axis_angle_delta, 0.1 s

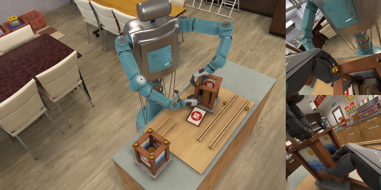R 433 121 932, -56 75 -34, 80 60 -1, 18, tips 15 30 124, 20 62 125, 4 64 125. L 428 129 1055, 0 0 -100, 47 88 0, 24, tips 15 -28 124, 24 -67 125, 5 -67 125. Base. Camera 1279 -565 2101, -65 22 -73, 42 90 -10

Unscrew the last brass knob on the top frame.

right position: 0.0 0.0 0.1; gripper: 0.3; thumb: 0.2 2.0 -0.7; index: 0.0 -1.2 -0.4; middle: 0.0 -0.8 -0.4
left position: 0.0 -0.1 0.0; rotation: 0.00 0.00 -1.00 28.0; gripper: 3.2; thumb: 0.0 0.4 0.0; index: 0.0 -0.5 0.0; middle: 0.0 -0.3 0.0
base: 0.0 0.0 0.0
